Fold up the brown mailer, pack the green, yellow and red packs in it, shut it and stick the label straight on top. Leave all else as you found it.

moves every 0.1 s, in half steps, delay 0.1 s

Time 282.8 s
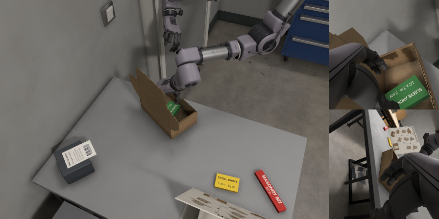C551 R494724529465587465545483412058t515511624i524583625m505583625r489540566l473538560e575680581 L492724445500600500584500446065t515494625i524414626m505413626r489460566l473462559e582669465

L500572502
L500572500
L500570500
L500566500
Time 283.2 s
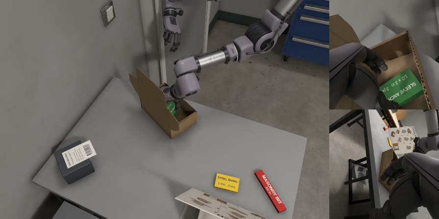C551 R494724529465587465545483412058t515511624i524583625m505583625r489540566l473538560e575680581 L491738445500600500584500446065t515494625i524414626m505413626r489460566l473462559e578667464

L500542500
L500516500
hold
Lt500499500i500501500m500502500
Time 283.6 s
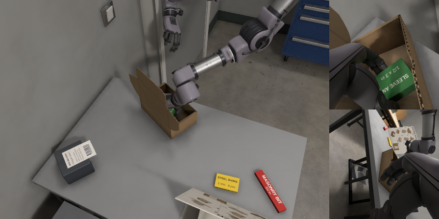C551 R494724529465587465545483412058t515511624i524583625m505583625r489540566l473538560e575680581 L491747445500600500584500446065t515494625i524414626m505413626r489460566l473462559e574663463

Lt500495500i500505500m500505500
Lt500492500i499508500m500509500
Lt500490500i500505500m500505500
Lt500496500i500505500m500506500
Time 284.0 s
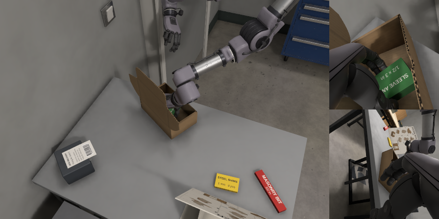C551 R494724529465587465545483412058t515511624i524583625m505583625r489540566l473538560e575680581 L492747445500600500584500446055t515489625i524419626m505419626r489460566l473462559e574663463

Lt500497500i500502500m500503499
Lt501487498i499507499m500508498r500500498l500500498
Lt502476496i499511498m500511497r500500497
Lt502474495i499512498m500512497l500500497
Lt502472495i499514498m500514497r500500497
L498498500m500514496r500500497l500500498
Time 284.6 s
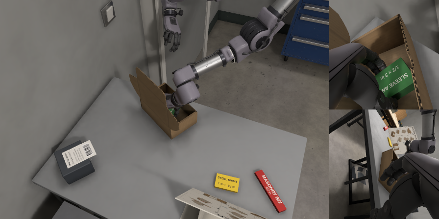C551 R494724529465587465545483412058t515511624i524583625m505583625r489540566l473538560e575680581 L492747445500600500584500446050t515487624i523421625m505421625r489460563l473462557e574663463

L495498495l500500498
L491498493t502479497i499510499m500511498
L491498493t500493500i500503500m500503500r500500501l500500501
Lt500501500i500499500m500499500
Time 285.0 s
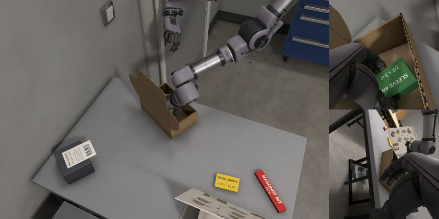C551 R494724529465587465545483412058t515511624i524583625m505583625r489540566l473538560e575680581 L490747444500600500584500446051t515487624i523421625m505422626r489460560l473462554e572662462

hold
Li500499500m500499500
Lt500500499i500499500m500499500
Lt500502500i500497500m500497500
Lt500506500i501494500m500493500r500500502l500500501
Lr500500503l500500502
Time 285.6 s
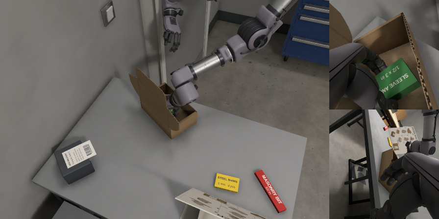C551 R494724529465587465545483412058t515511624i524583625m505583625r489540566l473538560e575680581 L490747443500600500584500446057t514490624i524418625m505418626r489460561l473462556e571661462

Lt500502500r500500503l500500503
Lr500500503
hold
L500494500
L498458500
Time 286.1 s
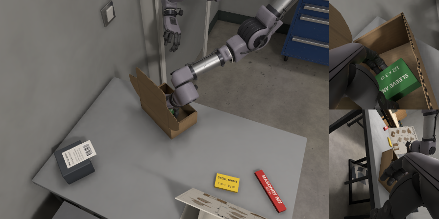C551 R494724529465587465545483412058t515511624i524583625m505583625r489540566l473538560e575680581 L490747443500600500584500446065t515494624i524414625m505413626r489460566l473462559e571661462

L500416500
L502396500
L502400500
L500434500
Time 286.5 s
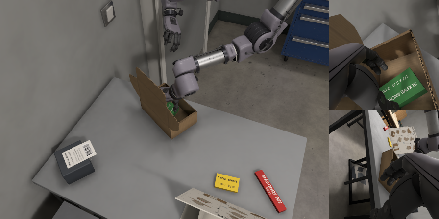C551 R494724529465587465545483412058t515511624i524583625m505583625r489540566l473538560e575680581 L490733444500600500584500446065t515494624i524414625m505413626r489460566l473462559e579667464

hold
hold
L500500500
L506494499t500501500i500498500m500499500
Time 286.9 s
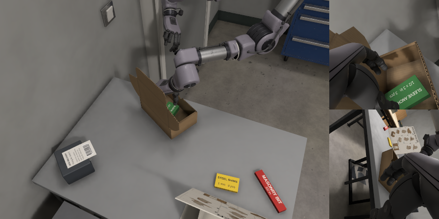C551 R494724529465587465545483412058t515511624i524583625m505583625r489540566l473538560e575680581 L490725444500600500584500446065t515494624i524414625m505413626r489460566l473462559e580668464

L535472493501492496500t500505500i501495500m500495500
L567452486501482492500
L579450476502474488500
L574460465502468486500
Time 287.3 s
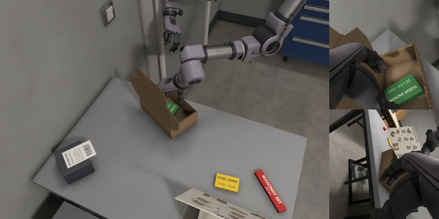C551 R494724529465587465545483412058t515511624i524583625m505583625r489540566l473538560e575680581 L497719442502600500587498451073t514497624i524410625m505409626r489460566l473462559e587671464

L561472457502464484500
L552480453502462484500
L544486452500462486500
L540490451500462488500
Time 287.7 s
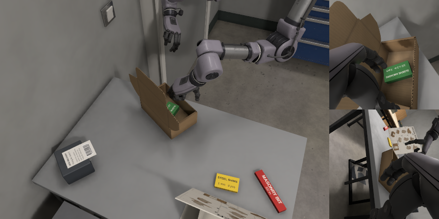C551 R494724529465587465545483412058t515511624i524583625m505583625r489540566l473538560e575680582 L511712434512599504596489475075t514498624i525409625m505408626r489460566l473462559e599675460

L538494451500462490500
L534496449498462490500
L531498446497460491500
L529500444497460491500
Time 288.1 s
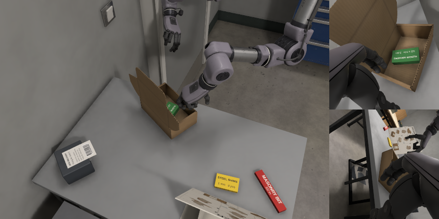C551 R494724529465587465545483412058t515511624i524583625m505583625r489540566l473538560e575680581 L519711424518598507598482502075t514498624i525409625m505408626r489460566l473462559e605675454

L529504442497460493500
L527504441497460495500
L525504443494462497500
L525506439494462497500
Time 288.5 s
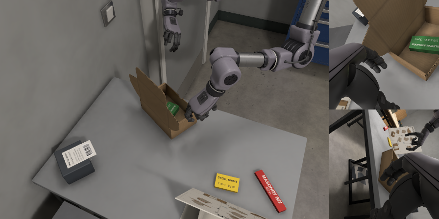C551 R494724529465587465545483412058t515511624i524583625m505583625r489540566l473538560e575680581 L525711412520597511593478531075t514498624i525409625m505408626r489460566l473462559e609673449

L524510439494462499500
L524510433492460499500
L524512435492462501500
L524514433491460503500
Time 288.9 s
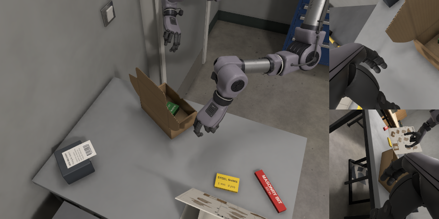C551 R494724529465587465545483412058t515511624i524583625m505583625r489540566l473538560e575680581 L530713399518598513580478556075t514498624i525409625m505408626r489460566l473462559e613672444

L527516431491460505500
L527518429489462504500
L528522425489462506500
L528524425489464506500
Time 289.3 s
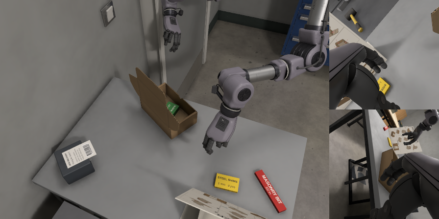C551 R494724529465587465545483412058t515511624i524583625m505583625r489540566l473538560e575680581 L535716384512599511561484578075t514498624i525409625m505408626r489460566l473462559e615670440

L532532424487464508500
L532538426487464508500
L532558434487468508500
L527568445489474508500
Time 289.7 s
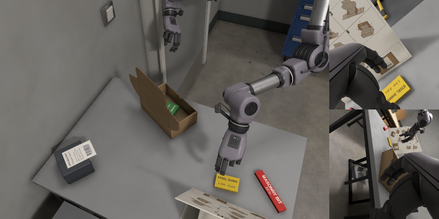C551 R494724529465587465545483412058t515511624i524583625m505583625r489540566l473538560e575680581 L542723368504600505539493592075t514498624i525409625m505408626r489460566l473462559e616668437

L519552469493484505500
hold
L498502500
hold
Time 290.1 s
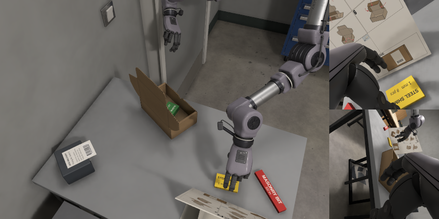C551 R494724529465587465545483412058t515511624i524583625m505583625r489540566l473538560e575680581 L545732360500600501527499596075t514498624i525409625m505408626r489460566l473462559e613668437

L500506502
L500522500
L500544500
L500554502
